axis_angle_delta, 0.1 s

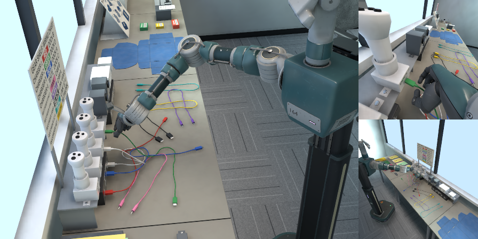R 474 -630 124, 43 -26 -87, -51 -86 0, 7, tips 17 31 107, 18 63 108, 6 43 74, -10 40 66, -22 39 60. Base. Camera 1038 721 1168, -45 -69 -57, -82 58 -5

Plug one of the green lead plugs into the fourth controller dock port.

position: 0.0 0.0 0.0; gripper: 0.5; thumb: 0.0 0.3 0.0; index: 0.0 -0.2 0.0; middle: 0.0 0.0 0.0; ring: 0.0 0.0 0.1; little: 0.0 0.0 0.1
base: 0.0 0.0 0.0
